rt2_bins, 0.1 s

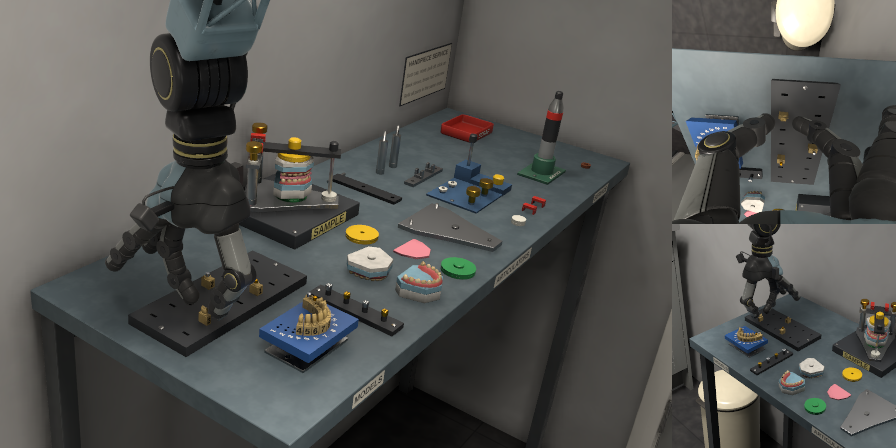R 578 420 55, -4 -2 -100, 96 29 -4, 23, tips 0 -25 176, 30 124 157, 0 22 178, -30 124 157. Camera -159 841 589, 68 -57 -45, -60 -79 9

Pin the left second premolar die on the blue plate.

0 128 128 124 128 128 128 217 128 128 128 128 128 128 128 128 128 128 128 128
